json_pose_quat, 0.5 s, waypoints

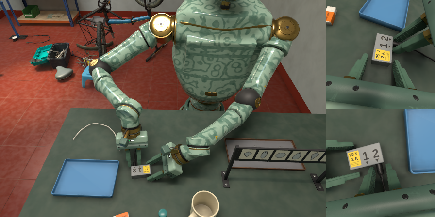R 550 -302 17, 42 8 -91, 19 -98 1, 25. L 575 -236 15, 16 -77 -62, -98 -20 0, 54. Camera 988 -141 751, -71 -8 -70, -10 99 -1
{"right": {"position": [0.550, -0.302, 0.017], "rotation": [0.018, -0.971, -0.095, -0.217], "gripper": 0.025}, "left": {"position": [0.575, -0.236, 0.015], "rotation": [0.275, 0.697, -0.569, 0.338], "gripper": 0.054}}

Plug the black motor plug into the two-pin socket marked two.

{"right": {"position": [0.538, -0.306, 0.055], "gripper": 0.034}, "left": {"position": [0.572, -0.235, 0.053], "rotation": [0.276, 0.697, -0.570, 0.337], "gripper": 0.061}}
